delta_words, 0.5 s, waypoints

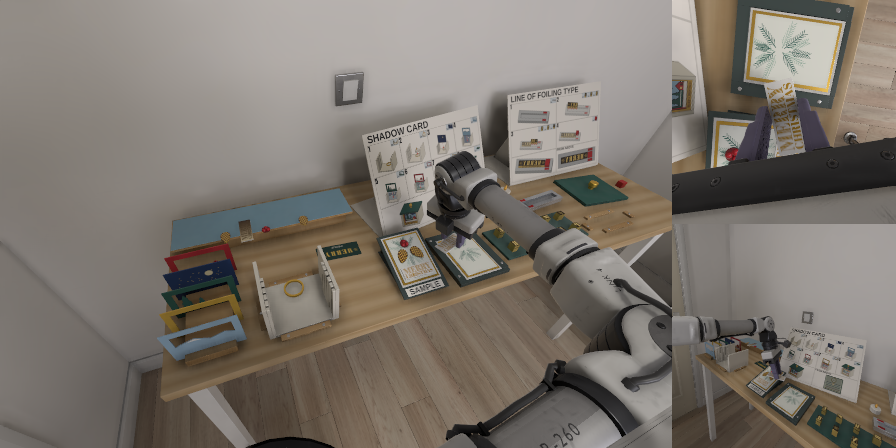R 281 519 519, 26 95 20, 65 -2 -76, 30. Camera 626, 0 67 74, 100 0 0

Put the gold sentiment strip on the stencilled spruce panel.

R right 84 down 45 near 5 tipaway 3 cw 21 tipright 3 close 6
